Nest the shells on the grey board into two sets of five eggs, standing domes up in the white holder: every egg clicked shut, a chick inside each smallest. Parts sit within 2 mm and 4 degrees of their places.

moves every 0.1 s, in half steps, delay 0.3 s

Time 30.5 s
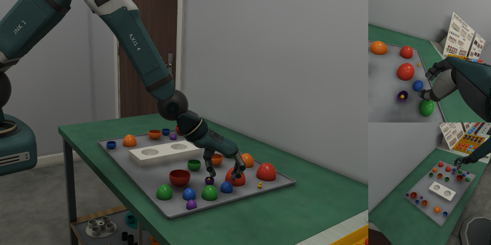C516 R522587454510598517598494480039t515520624i524574625m507574625e435468445

R449502449483488511500
R455504455488494507500
R466506465493498504500
R479508478497500502500
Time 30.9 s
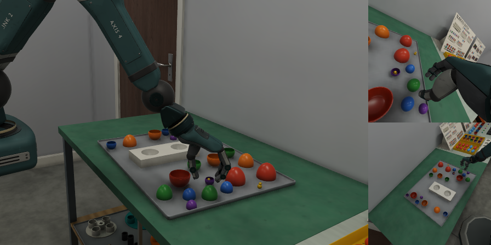C516 R512586444503600505600498490039t515520624i524574625m507574625e428463442

R489506486
hold
R499500498500500500500
R500500500
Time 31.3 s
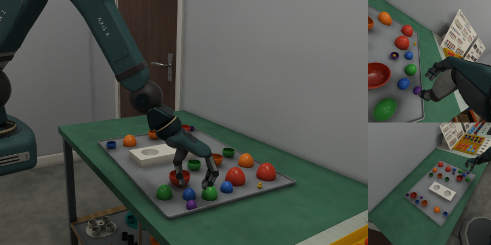C516 R505588437500600500600500492039t515520624i524574625m507574625e427462440

hold
R500504500t500506500i500496500m500495500
R500512500
R500524500i500496500m500495500
R502536499t500503499i500499500m500498499
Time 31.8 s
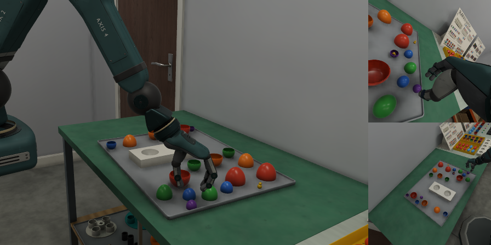C516 R505588437500600500600500492037t515521625i524573625m507573625e427462440

R502540499t500506499i499498500m500497499
R500536500t499500500i500499500m500499500
R498526501t500498500
R498516501m500501500
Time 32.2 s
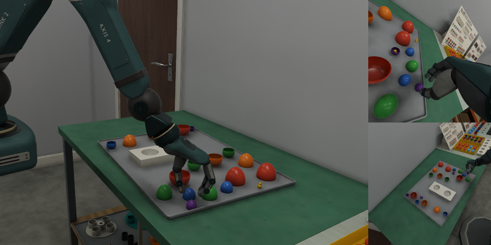C516 R505594437500600500600500492028t515526624i524569625m507568625e432466439

R500508500m500501500
hold
hold
hold
